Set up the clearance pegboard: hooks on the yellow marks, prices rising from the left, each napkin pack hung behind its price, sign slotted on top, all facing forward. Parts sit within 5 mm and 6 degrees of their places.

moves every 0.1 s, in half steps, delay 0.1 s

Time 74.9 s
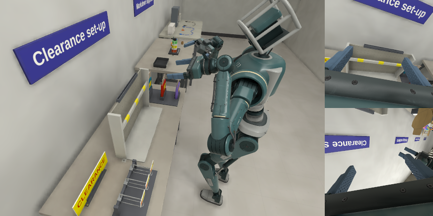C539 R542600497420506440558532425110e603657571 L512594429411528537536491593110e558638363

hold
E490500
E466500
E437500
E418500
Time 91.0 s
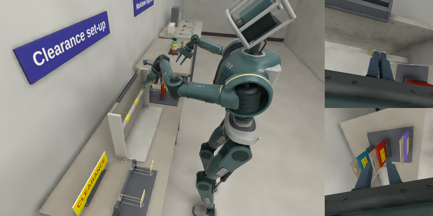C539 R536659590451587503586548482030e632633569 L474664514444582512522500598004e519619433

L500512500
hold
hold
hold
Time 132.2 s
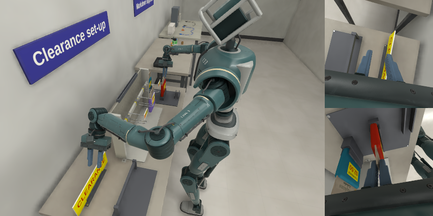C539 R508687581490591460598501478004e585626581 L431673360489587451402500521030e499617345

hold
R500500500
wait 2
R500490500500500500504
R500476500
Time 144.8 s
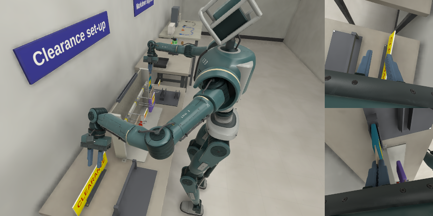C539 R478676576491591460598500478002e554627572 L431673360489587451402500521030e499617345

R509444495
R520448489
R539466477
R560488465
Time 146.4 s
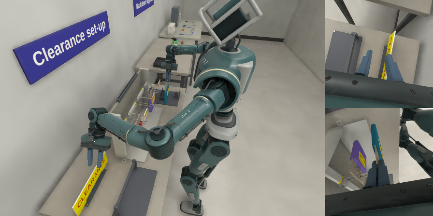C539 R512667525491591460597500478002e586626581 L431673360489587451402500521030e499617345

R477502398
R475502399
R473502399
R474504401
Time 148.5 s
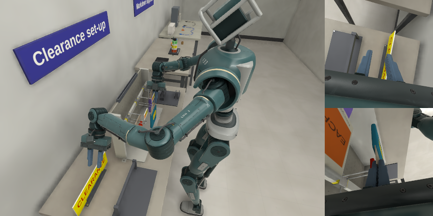C539 R489675476490591460598501478002e544645553 L431673360489587451402500521030e499617345

R466504507
R465502508
R465502508
R471504508
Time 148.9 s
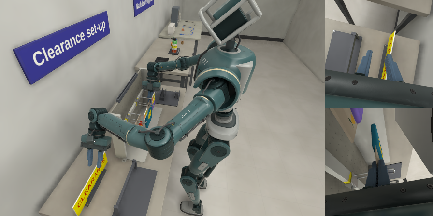C539 R482676478490591460598501478002e541644551 L431673360489587451402500521030e499617345

R478504505
hold
R496500501
hold
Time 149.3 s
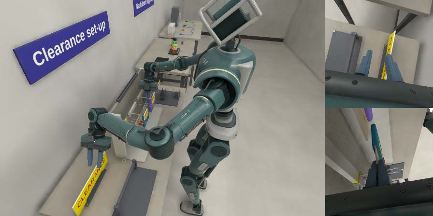C539 R478677479490591460598501478002e539643550 L431673360489587451402500521030e499617345

hold
R500500500500500500522 L496508499
R500498500 L489520497
R501490502 L477538493
R502478506 L466556492
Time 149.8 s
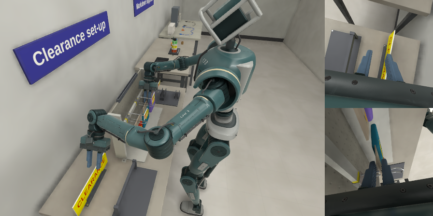C539 R478676479490591460598501478017e539643550 L430676360489587451402500521030e499618346

R506458513 L454572490
R511438522 L448580490
R520422534 L453576490
R532418544500500500506 L461564492
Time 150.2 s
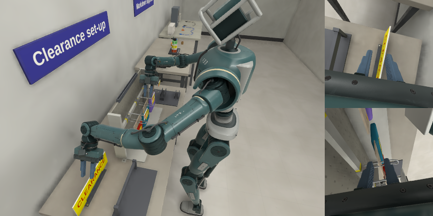C539 R480666482490591460598502478024e539639553 L420692358490587451402500521030e493624354

R545428561e532476546 L472544492
R554446575 L484526495
R559462582 L491510499
R560470586
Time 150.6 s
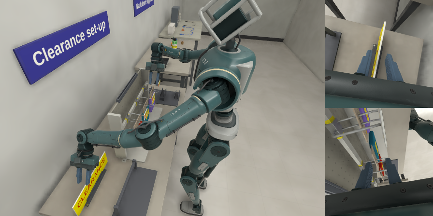C539 R490651496489591460597502478030e545634563 L415700356490587451402500521030e490629364

R561474587
R560476586 L500500500
R554480573
R544484561
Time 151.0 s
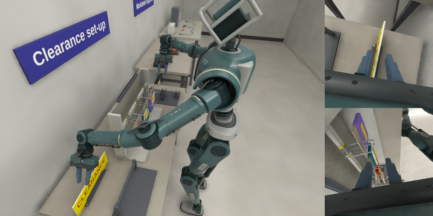C539 R503646515489591460597502478030e563629575 L415700356489587451402500521030e489629364

R529488543
R517492526
R508496512
hold
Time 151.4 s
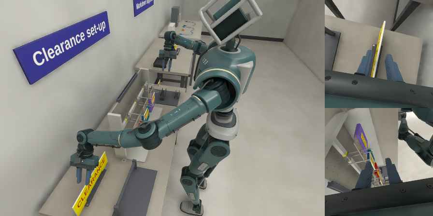C539 R508643523489591460597502478030e573625580 L415700356489587451402500521030e489629364

hold
hold
L500508500500500500486
L500516500
L501530502
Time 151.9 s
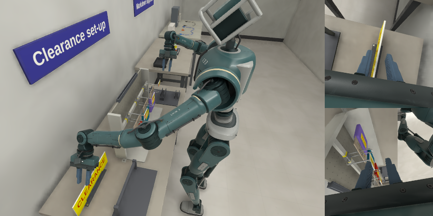C539 R509643523489591460597502478030e574625580 L415702356489587451402500521026e489629364

L499540503
L499546503
L500542500499500503500
L500532500
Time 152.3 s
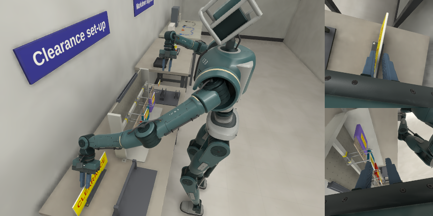C539 R508643523489591460597502478030e574625580 L415710357489587451402500521016e489633369

L500522500
L500512500
hold
hold
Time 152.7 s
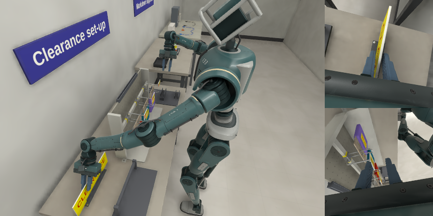C539 R508643523489591460597502478030e574625580 L415714357488586451402499521016e488636372

L500498500500500500484
hold
hold
hold
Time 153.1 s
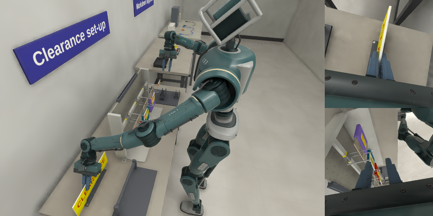C539 R508643523489591460597502478030e574625580 L415714357488586451402499521005e488636372

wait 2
L500490500
L500476500
L500454500
L500434500
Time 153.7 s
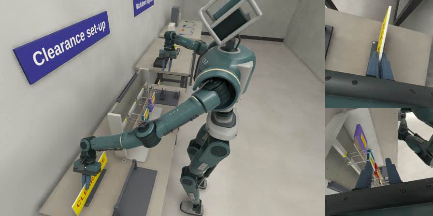C539 R508643523489591460597502478030e574625580 L415712357488586451402499521004e489634370

L500412500
L500398500
L500390500
L500390500
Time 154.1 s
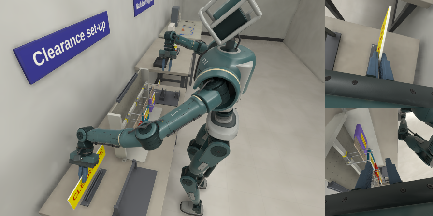C539 R508643523489591460597502478030e574625580 L414694357488586451402499522004e490627361

L500390500
L500390500
L501390504
L501390508
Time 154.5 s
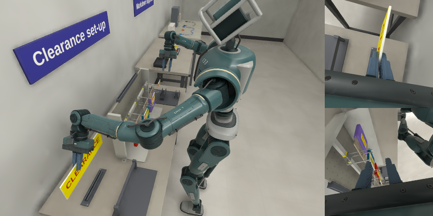C539 R508643523489591460597502478030e574625580 L415670357488586451402499522004e491618356

L503392516499500498500
L506394525
L509398541
L512406555e482460523
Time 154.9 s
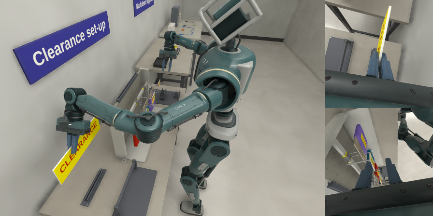C539 R508643523489591460597502478030e574625580 L415650359488586451402499522004e489610356

Re500498500 L515418571e484452527
L518430580e485446530
L522446592e486438534
L524460597e486436540
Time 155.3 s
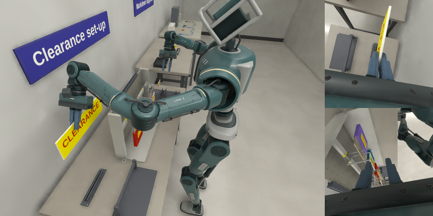C539 R508643523489591460597502478030e574625580 L419629374488586451402499522004e486600361

L525472601e486442547
L526484603e485450556
L525492608e488454561
L525496608e490454566
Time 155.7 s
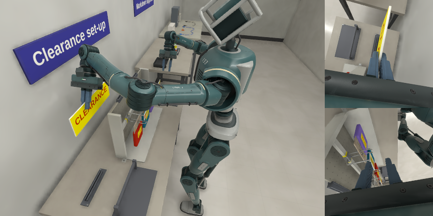C539 R508643523489591460597502478030e574625580 L424622396489586450402499522004e483587371

L527496607e493454574
L527498607e499454578
L529500606e503456585
L531500606e508458588
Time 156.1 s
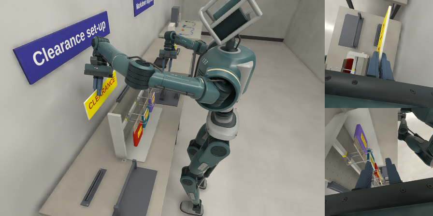C539 R508643523489591460597502478030e574625580 L430622419489586451402500522004e481577387

L533500605e510470587
L536500604e512480589
L540504601e516488585
L543504597501500502500e516498581
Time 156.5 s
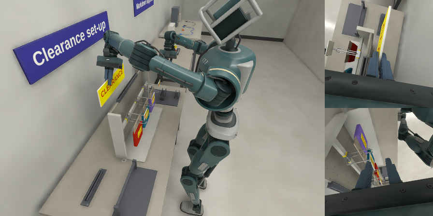C539 R508643523489591460597502478030e574625580 L437622442489586451402500522004e484571406

L541504585e514504569
L534504571
L523504549
L514504529
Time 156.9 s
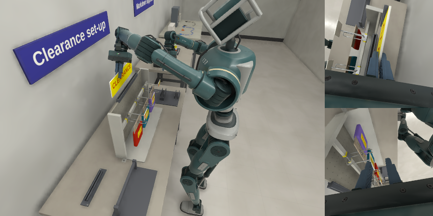C539 R508643523489591460597502478030e574625580 L445623461488586451402499522004e487571421

L506502513
hold
hold
hold
L504502499
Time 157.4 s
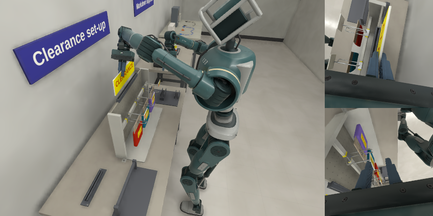C539 R508643523489591460597502478030e574625580 L447623465488586451402499522004e488572425

L506506500
L508508499
L508508499501500497500
L506508500
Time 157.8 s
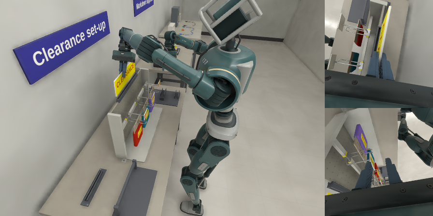C539 R508643523489591460597502478030e574625580 L449625465488586451402499522004e488572424

L504510499
L506510498
L504510499
L503510501
